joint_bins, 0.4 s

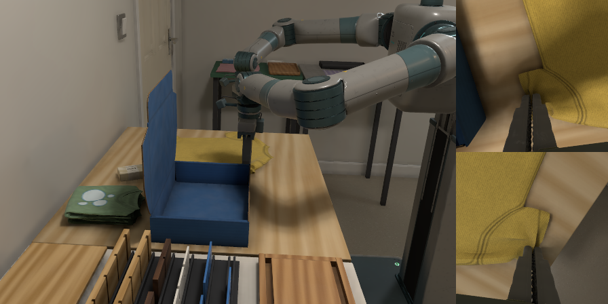R joints 84 37 -99 103 -98 78 -135, 592 -181 15, 0 0 -100, 38 -92 0, 3. L joints 77 37 -91 106 77 -85 64, 574 168 16, 0 0 -100, -10 -100 0, 4. Torso joints 698. Base. Camera 581 1382 557, 4 -93 -37, -100 -5 3

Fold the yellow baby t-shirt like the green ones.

129 130 128 134 128 130 132 8 130 131 128 131 130 128 115 6 128 128 128 128
